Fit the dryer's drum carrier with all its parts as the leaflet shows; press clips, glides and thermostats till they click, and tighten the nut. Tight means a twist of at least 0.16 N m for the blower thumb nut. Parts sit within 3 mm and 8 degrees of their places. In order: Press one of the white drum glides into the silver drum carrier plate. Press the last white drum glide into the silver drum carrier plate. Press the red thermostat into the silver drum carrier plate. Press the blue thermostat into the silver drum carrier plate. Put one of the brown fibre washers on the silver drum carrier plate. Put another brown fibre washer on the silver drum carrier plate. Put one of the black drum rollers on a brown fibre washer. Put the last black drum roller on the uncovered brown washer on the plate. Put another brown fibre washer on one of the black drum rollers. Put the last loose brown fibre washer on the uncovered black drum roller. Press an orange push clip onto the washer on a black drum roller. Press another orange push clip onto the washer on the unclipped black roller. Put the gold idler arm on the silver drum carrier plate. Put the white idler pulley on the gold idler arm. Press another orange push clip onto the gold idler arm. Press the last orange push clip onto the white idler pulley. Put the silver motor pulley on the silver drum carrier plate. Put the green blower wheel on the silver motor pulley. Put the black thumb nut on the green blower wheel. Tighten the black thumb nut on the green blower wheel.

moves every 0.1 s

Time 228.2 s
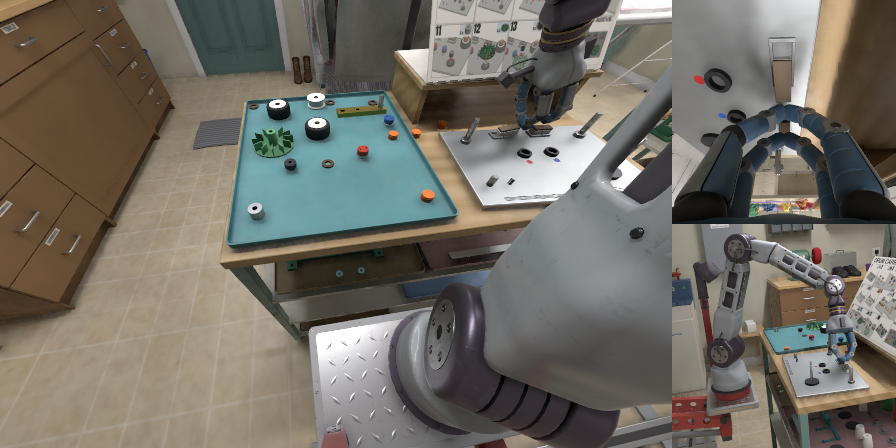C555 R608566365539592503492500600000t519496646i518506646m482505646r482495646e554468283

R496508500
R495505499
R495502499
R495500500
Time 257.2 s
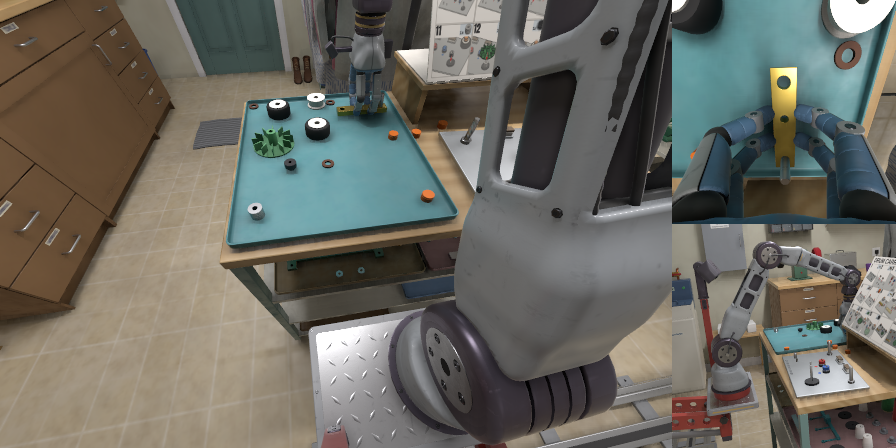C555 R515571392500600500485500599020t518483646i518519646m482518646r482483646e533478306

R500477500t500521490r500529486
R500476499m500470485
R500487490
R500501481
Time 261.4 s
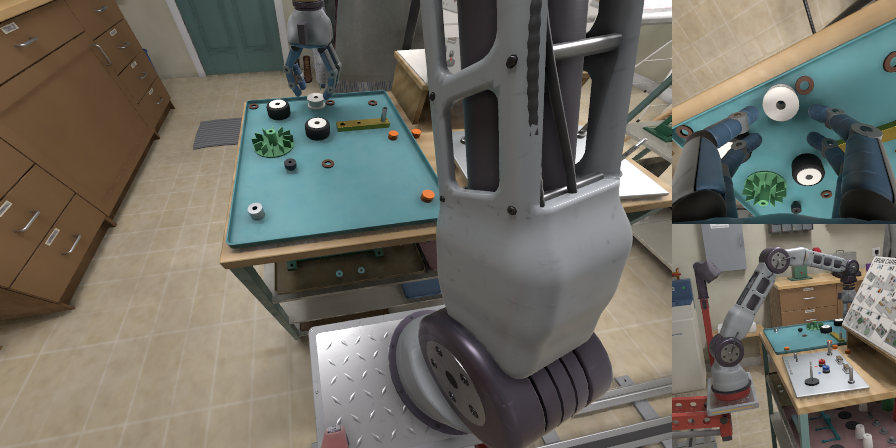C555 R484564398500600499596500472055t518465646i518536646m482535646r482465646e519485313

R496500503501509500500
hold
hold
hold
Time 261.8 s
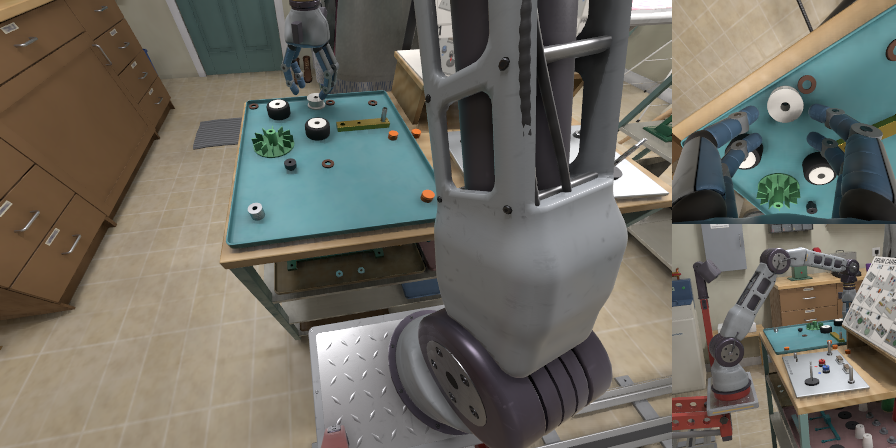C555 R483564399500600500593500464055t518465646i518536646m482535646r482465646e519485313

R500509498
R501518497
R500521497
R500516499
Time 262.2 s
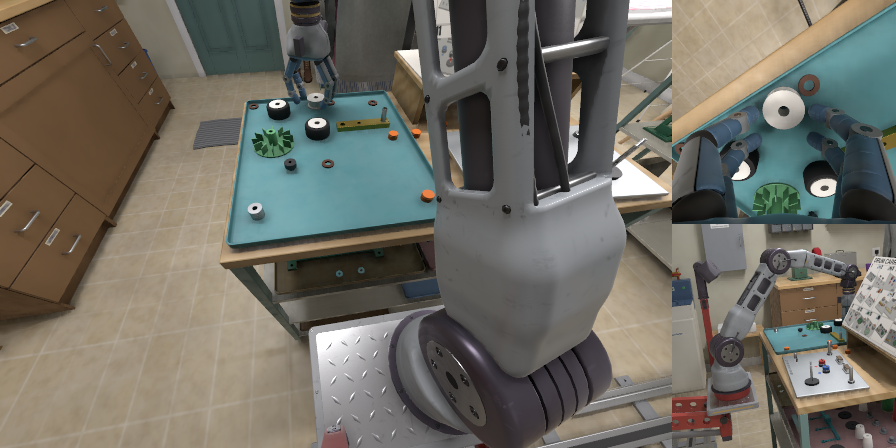C555 R483570398500600500593500464055t518465646i518536646m482535646r482465646e519485313

R500509500
hold
R500500500
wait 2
R500501500t500503500i500497500m500497500r500503500
Rt500507500i500493500m500493500r500507500
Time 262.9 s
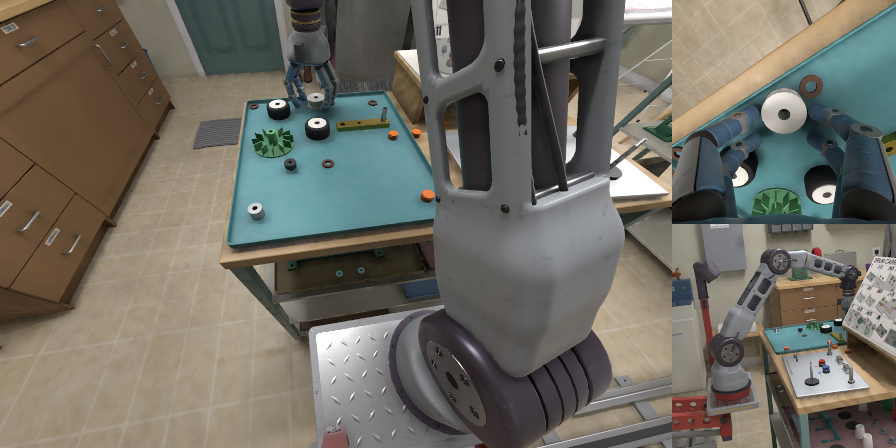C555 R483572398500600500593500464054t518465646i518535646m482535646r482465646e518486314

Rt500510500i500490500m500490500r500510500
Rt500510500i500489500m500489500r500511500
Rt500505499i500492499m500492499r500508499
Rt500513496i500480494m500483495r500517495
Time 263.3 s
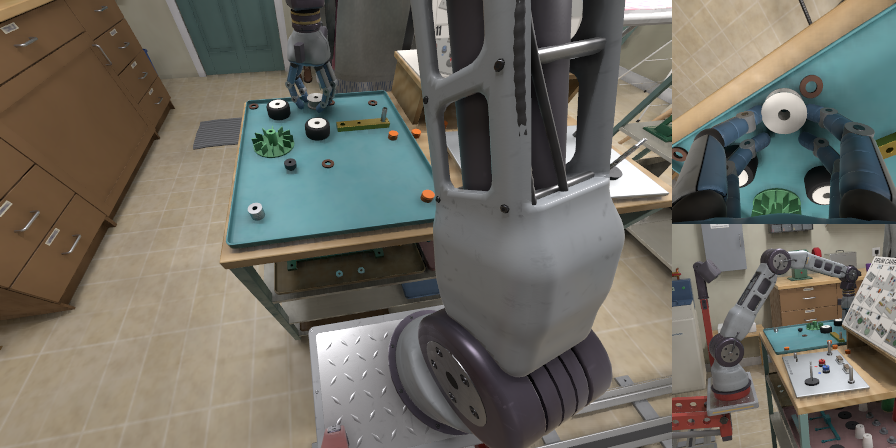C555 R483572398500600500593500464041t518473647i518529647m482525646r482475646e518486314

Rt500521492i500469488m500474489r500526489
R500499500t500522491i500468486m500477489r500524489
R500493500t500526490i500464485m500483492r500518492
R501485498m500489496r500511496
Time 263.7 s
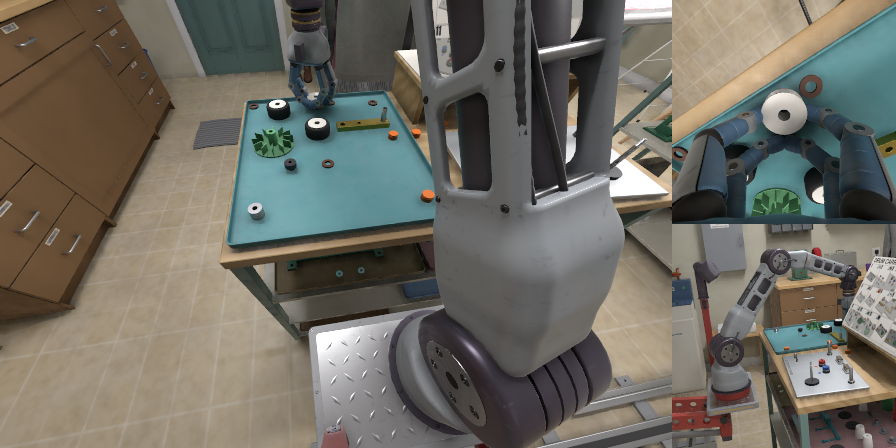C555 R483571398500600500593500464038t518474646i518528646m482506639r482495639e518486314

R506483488t501525491i500464486
R513485476
R520486464i500465486m500490495r500510495
R525486456t500523493i500467488m500491496r500509496
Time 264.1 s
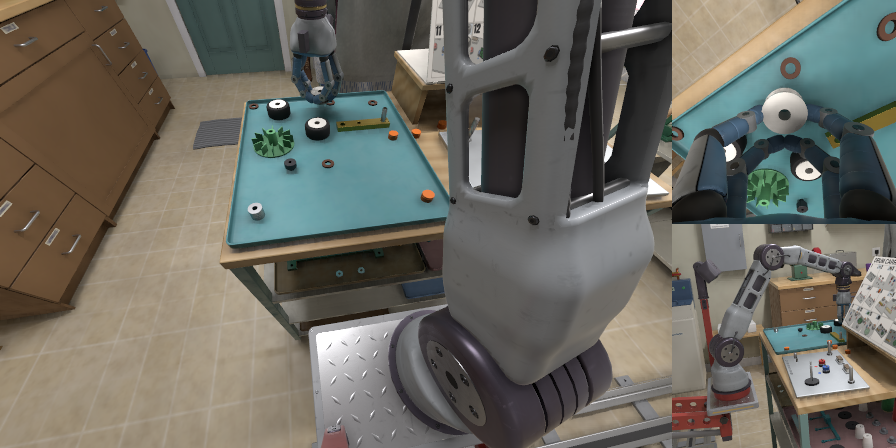C555 R488565390500600500593500464038t519474646i518528646m482506640r482494640e522479305

R527488451t499521493i500468489m500493497r500507497
R528493449t499520493i500470489m500494497r500506497
R528499449t500518494i500472491m500497499r500503499
R528504449t500517495i500475492m500499500r500501500
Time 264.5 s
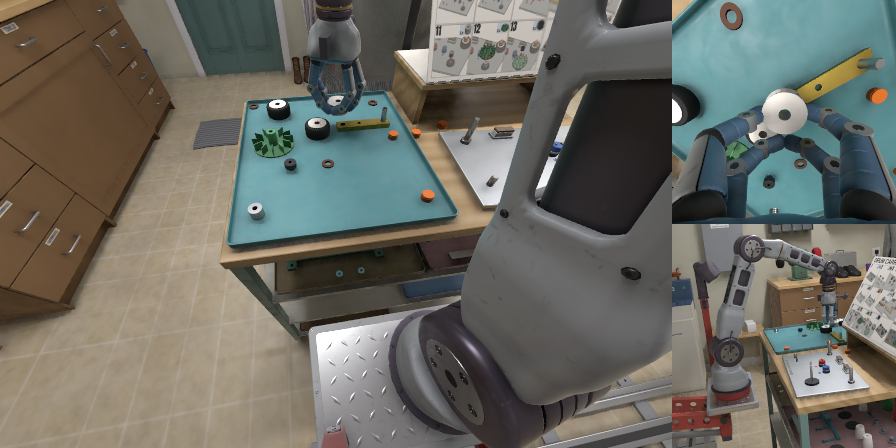C555 R499562369500600501593501464038t518474646i518528647m482506641r482494641e531469286

R527510450t500515495i500476493m500501500r500499500
R526514452t500515496i500478494m500501500r500499500
R522516460t500514496i500479494m500502500r500498500
R517515469m500501500r500499500
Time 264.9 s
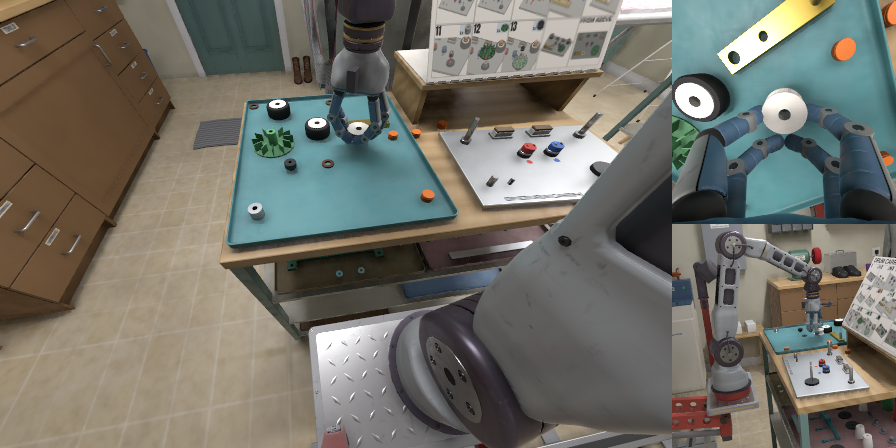C555 R510567350500600501593501464039t518474647i518528647m482508641r482492641e537465269

R510514482i500478494
R505512492t500515495i500477493m500499500r500501500
R501508499t500516495i500476492m500498499r500502499
hold
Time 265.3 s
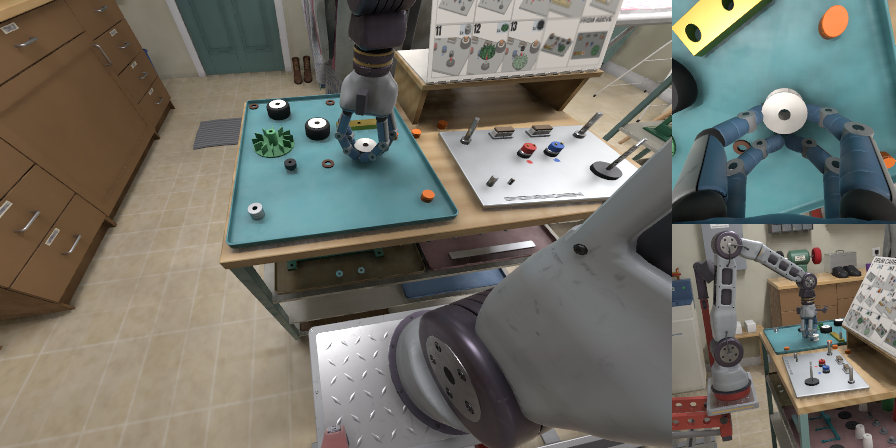C555 R512572345500600500593500464038t518474647i518528647m482508641r482492641e538464267

Ri501476493
Ri501477493m500499500r500501500
hold
Rt500508498i500488497
R500501500t500499500i500499500m500500499r500500499
Ri500501500m500501500r500499500
hold
Rt500499500i500501500m500502500r500498500
Rm500502500r500498500
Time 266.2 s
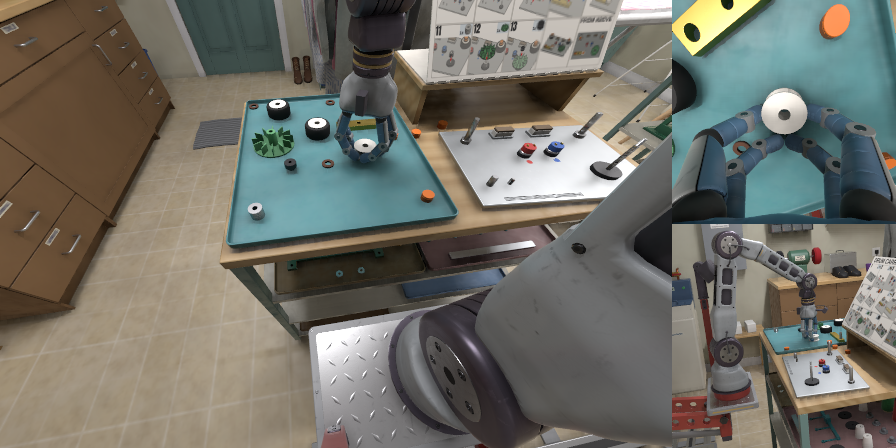C555 R512573346500600500593500464043t518471647i518530647m482509641r482491641e538464267

Rt500495500i500505500m500506501r500494501
Rt500492500i500508500m500517504r500483504
Rt500492500i500509500m500522505r500477505
R500499500i500505500m500520504r500480504
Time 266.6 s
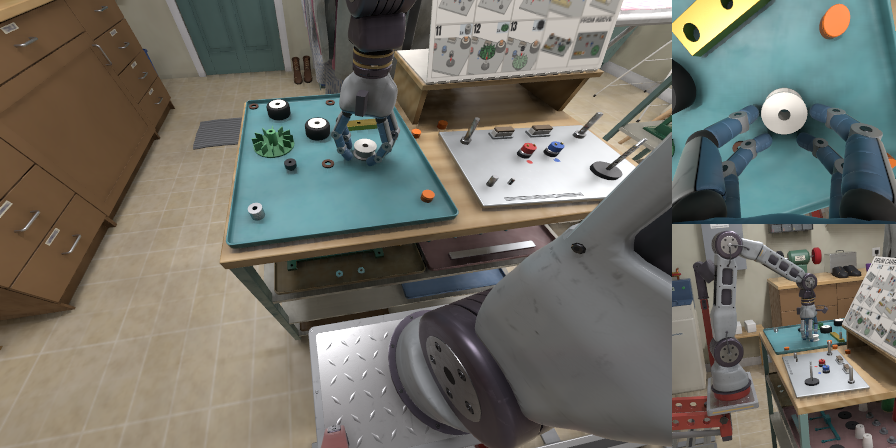C555 R512573346500600500593500464059t518464647i518538647m482526645r482474645e538464267

R500495500t500499500i500501500
R500488500t500501500i500499500m500506501r500494501
R496483499i500498500
R490481498i500498500m500502500r500498500
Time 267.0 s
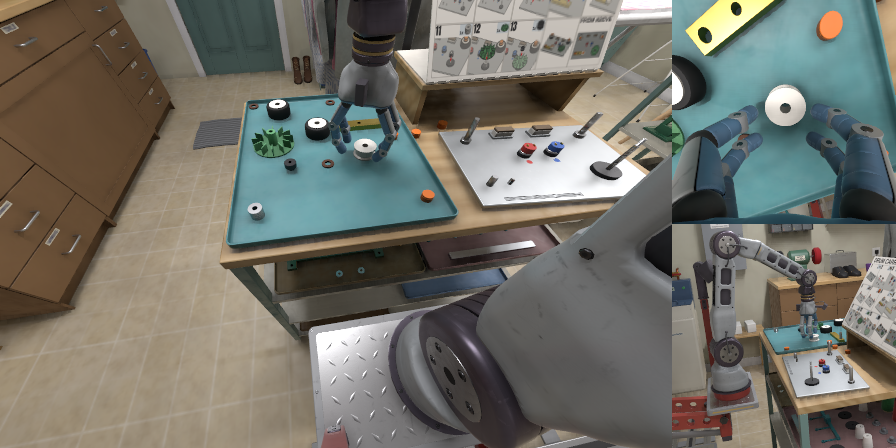C555 R511568345500600500593500464058t518464647i518538647m482535647r482465647e539464265

R485485496
R482493495
R485499496
hold
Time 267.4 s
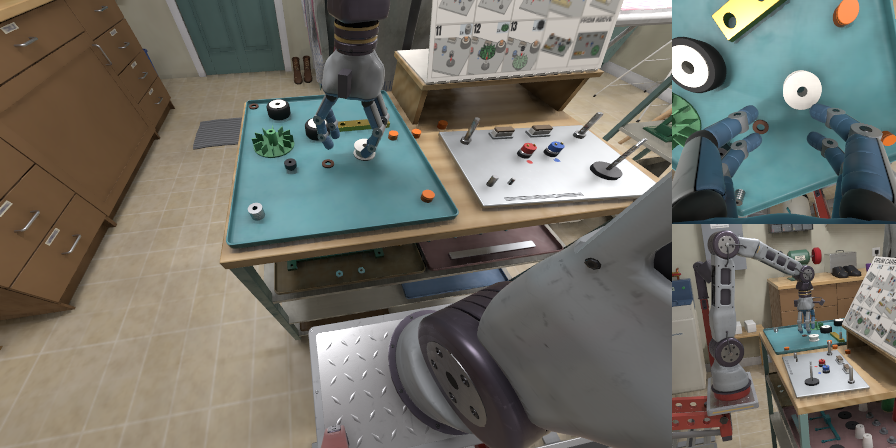C555 R505565344500600500593500464057t518464647i518537647m482536646r482464647e538464264

hold
R500500500
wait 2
Rt500495501i500505501m500506501r500494501
Rt500483503i500517503m500518503r500482503
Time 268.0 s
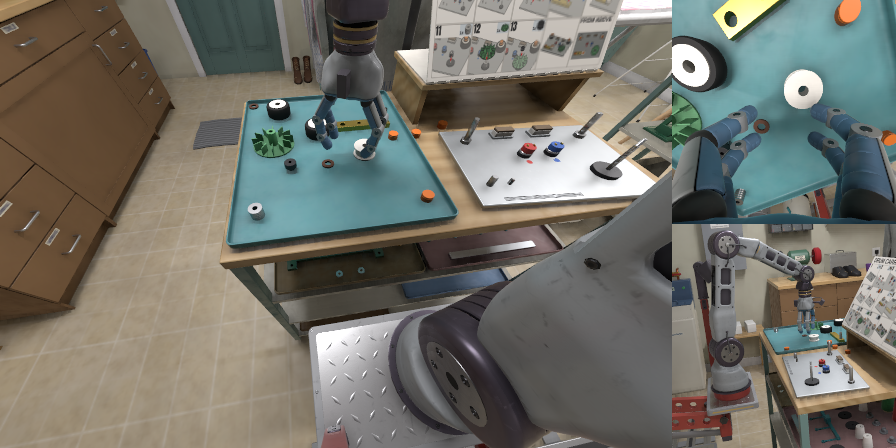C555 R505565344500600500593500464062t518461648i518539648m482539647r482461647e538464264

Rt500472502i500529502m500530502r500470502
Rt500470499i500531499m500531499r500469499
Rt500481497i500521496m500521497r500479497
Rt500488497i500510497
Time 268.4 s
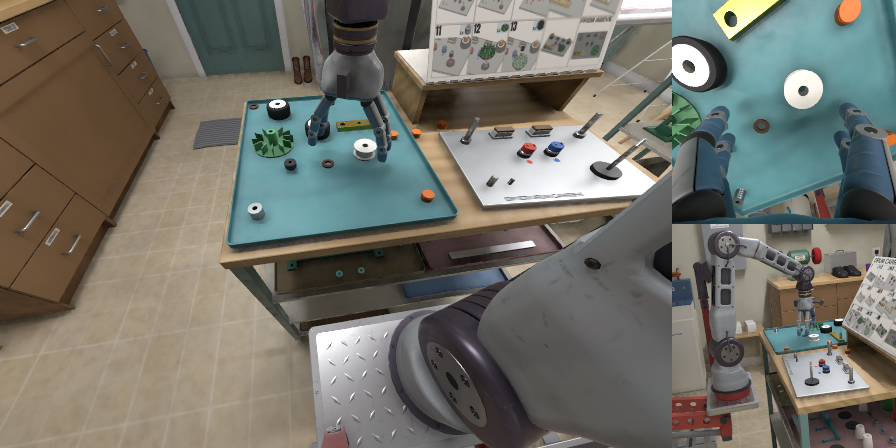C555 R505565344500600500593500464126t518429648i518572648m482572647r482428647e538464264

hold
Rt500497499
R499500499t500506500i500499500m500499500r500501500
R493502495500496500500t500511500i500495500m500495500r500505500
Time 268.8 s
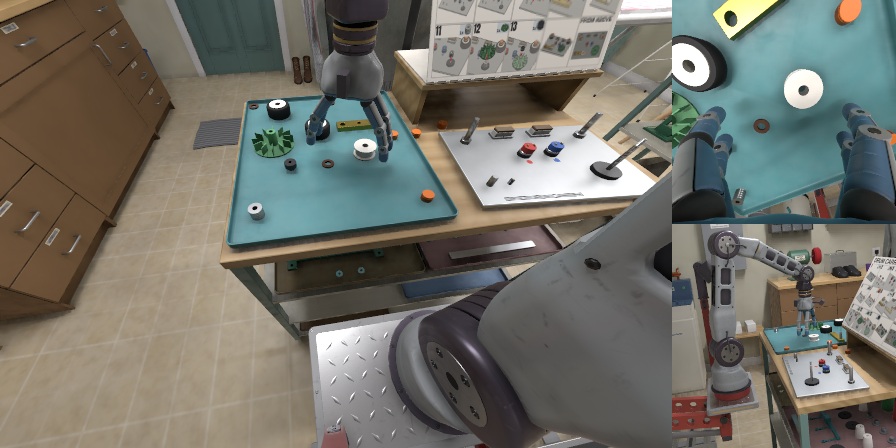C555 R505565343500600500593500464126t518429647i518573647m482572647r482428647e538464264

R486505491500491500500t500513500i500492500m500492500r500508500
R480508487500486500500t500510500i500490500m500490500r500510500
R478508485499484500500t500507500i500490500m500490500r500510500
R481507486499486500500t500505500i500489500m500489500r500510500
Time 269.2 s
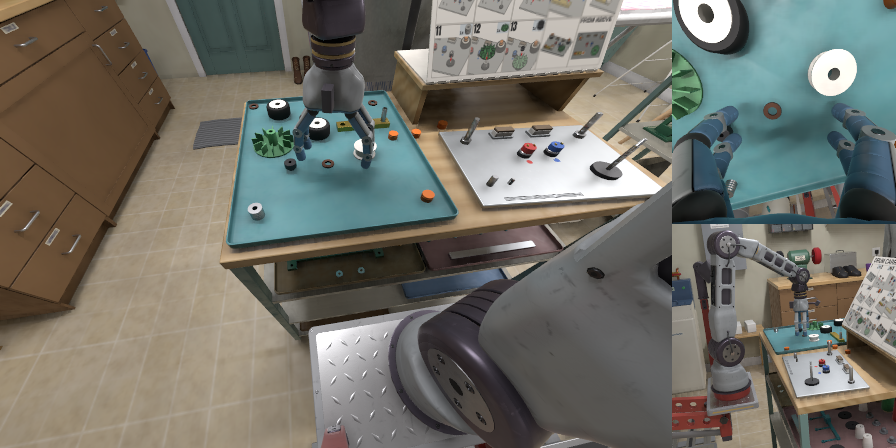C555 R497568338500600500599500483103t518442647i518560647m482560647r482440647e537464264

R486505490500491500500t500504500i500490500m500489500r500510500
R493503495500495500500t500504500i500490500m500489500r500510500
R497501498t500506500i500489500m500489500r500510500
Rt500507500i500489497m500489496r500511497
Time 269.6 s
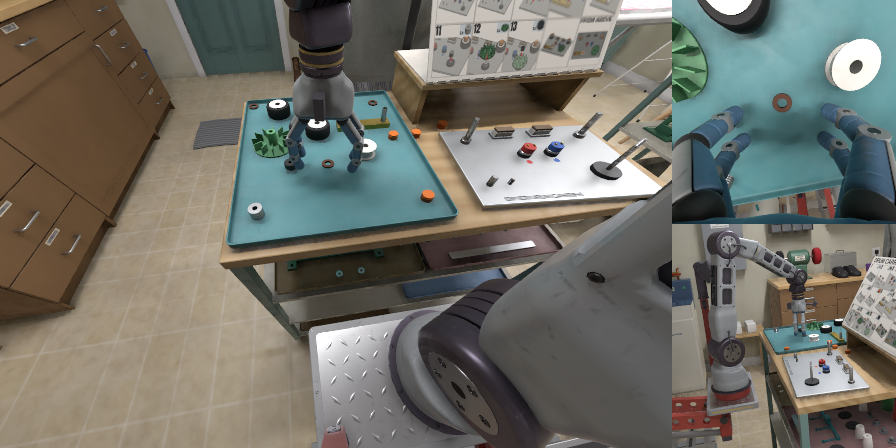C555 R494569336501600500599499490084t518448647i518547647m482547647r482452647e537464264

Rt500508500i500489493m500489491r500511493
Rt500508499i500490489m500489487r500511489
Rt500508495i500490486m500490487r500510486
Rt500508492i500490490m500490492r500509490
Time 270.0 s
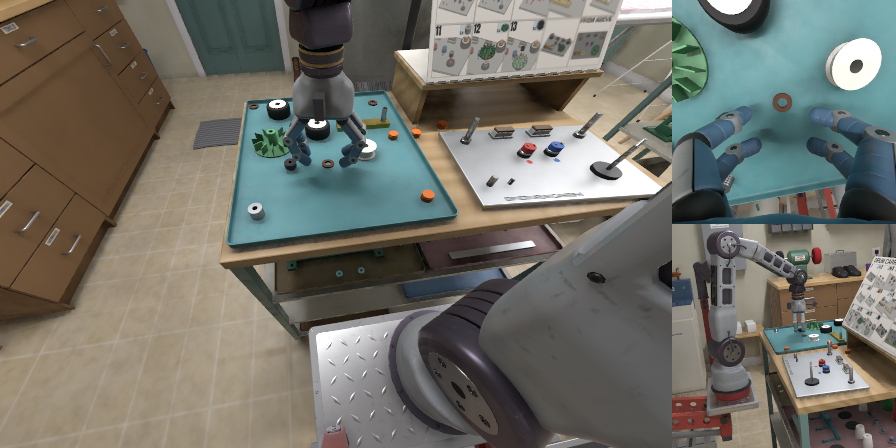C555 R494569336500600500599499489058t518459644i518533634m482531633r482467634e537464264

R500501501t500508489i500490495m500492497r500509495
R500503501t500509488i500497498m500497499r500503498
R500505501t500510492i500497500m500497500r500504500
R500505500t500508496i500498500r500503500
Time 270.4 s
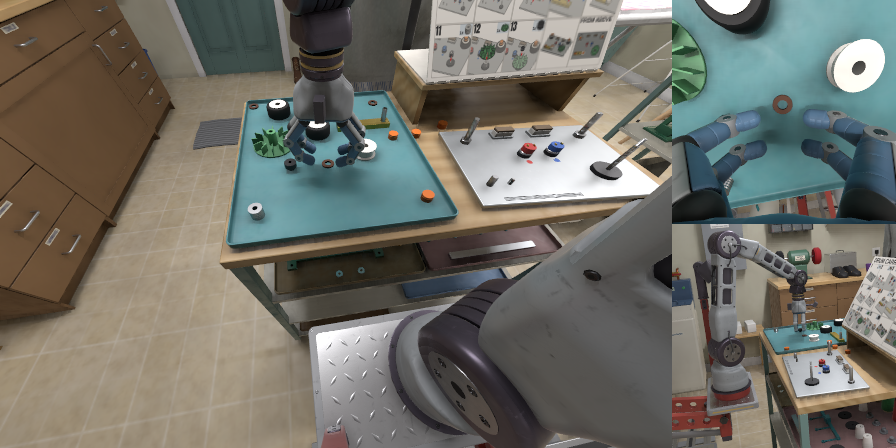C555 R494570336500600500599500489042t518469632i518527631m482526631r482473631e536464265

R500505500t500506499m500498500
R500504500t500498502i500493497m500492497r500507497
R500505500t500502500i500499500m500499500r500501500
R500505500m500501500
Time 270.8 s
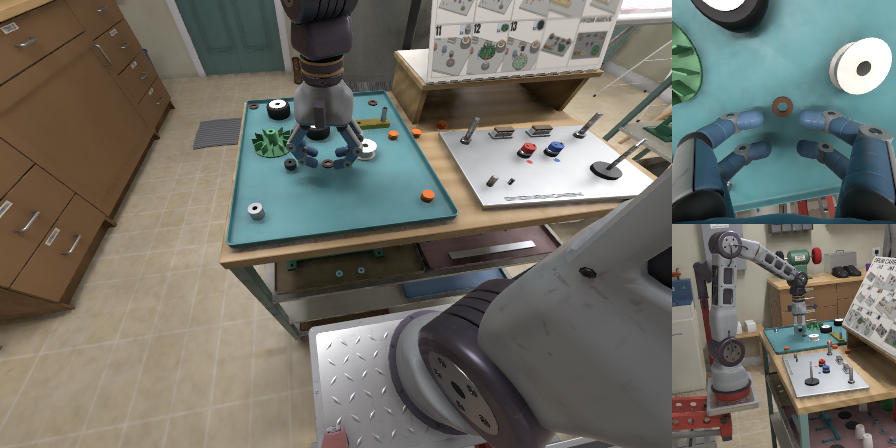C555 R494572336500600500599500489033t518473632i518522630m482522630r482478630e536464265

R499505500
R499504500
R500505500r500499500
R500505501
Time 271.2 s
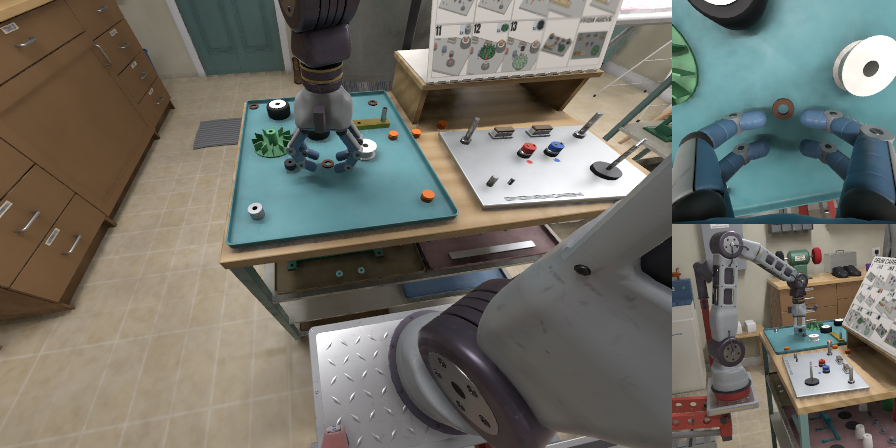C555 R494574336500600500599499489033t518475631i518524631m482524630r482476631e535464266

R500505501
R500504500
R500504500
R500504500
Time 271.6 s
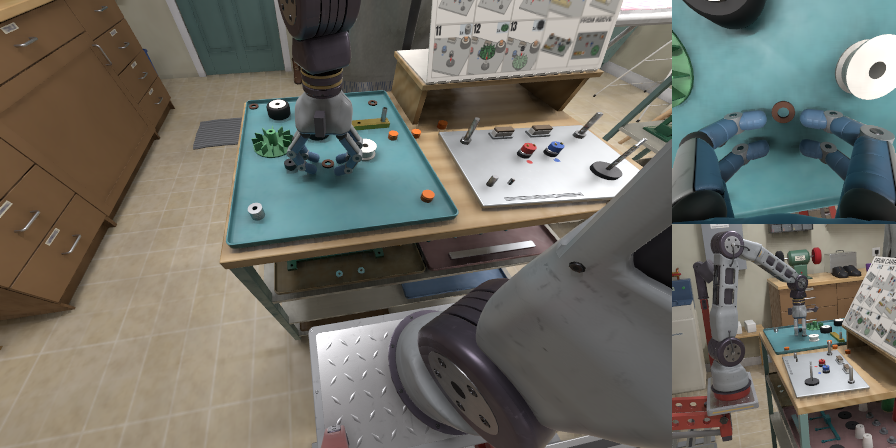C555 R494576337500600500599499489033t518475631i518524631m482524630r482475631e535465267

R500505500500500501500
R500505500
R500505500
R500504500
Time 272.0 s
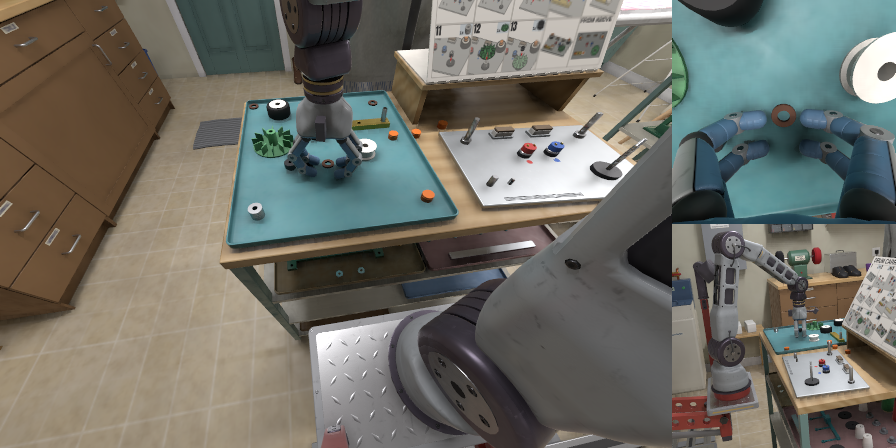C555 R494578337500600500599500489033t518475631i518524631m482524630r482475631e534465268

R500503500
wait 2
R500500500t500503500i500497500m500497500r500503500
Rt500505500i500495500m500495500r500505500
R500499500
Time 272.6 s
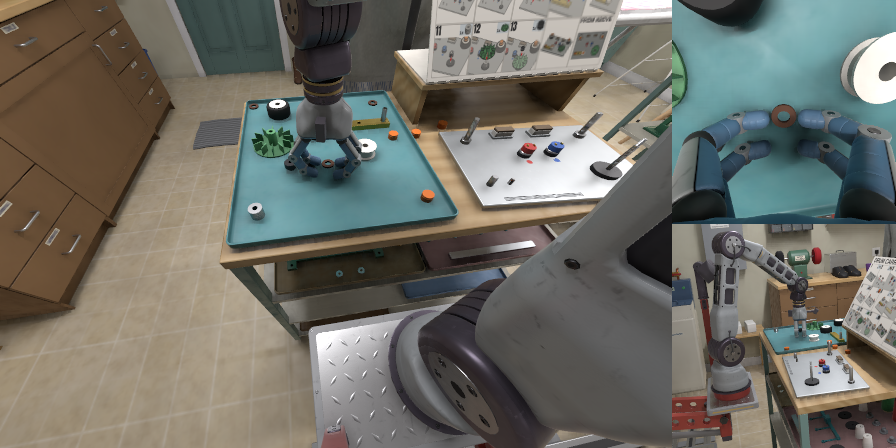C555 R494578337500600500599500489026t518479630i518521630m482521630r482479630e534465268

Rt500503500i500495500m500495500r500505500
Rt500502500i500496500m500496500r500504500
Rt500502500
Rt500498500i500499500m500499500r500501500
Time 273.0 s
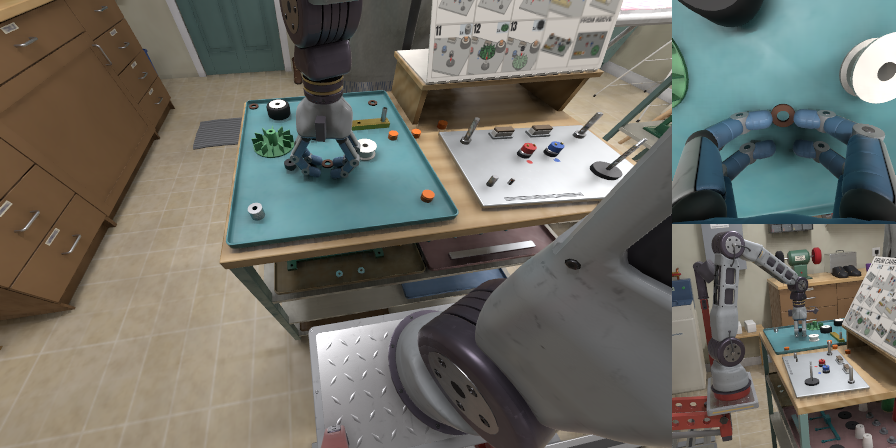C555 R494578337500600500599500489020t518481631i518518630m482517630r482483630e534465268

Rt500501499i500495498m500496498r500504498
hold
R500500500t500504499i500494498m500495498r500505498
R500495500i500494498m500496499r500504499
